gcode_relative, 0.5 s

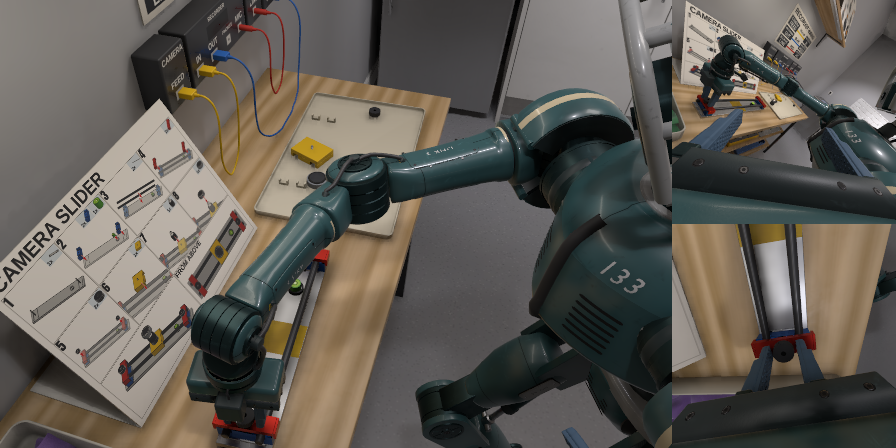R 549 28 63, 2 -1 -100, -97 26 -2, 34. L 307 243 307, 19 -97 -13, -88 -22 42, 110. Base. Camera 482 395 792, -11 -69 -71, -99 15 0

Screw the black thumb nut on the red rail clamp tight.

T1 G91 G1 X0.3 Y0.0 Z-0.3 A-0.4 B0.8 C35.7 S33.6
